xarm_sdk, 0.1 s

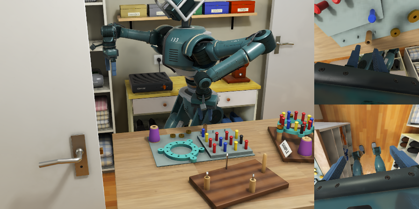R 437 -73 240, 0 0 -100, 0 -100 0, 110. L 132 399 91, -25 -23 -94, 69 -73 -1, 31. Base. Camera 859 1546 673, -36 -86 -36, -92 40 -3
right.set_servo_cartesian([437.3, -72.6, 239.7, -180.0, 0.0, 0.0])
right.set_gripper_position(850)
left.set_servo_cartesian([132.4, 398.6, 90.7, -179.6, 19.6, 43.6])
left.set_gripper_position(241)
base.move(0.0, 0.0, 0.0)

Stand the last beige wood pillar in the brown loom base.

right.set_servo_cartesian([437.1, -72.7, 239.9, -179.9, 0.0, 0.0])
left.set_servo_cartesian([132.1, 395.5, 79.7, -179.8, 20.1, 43.6])
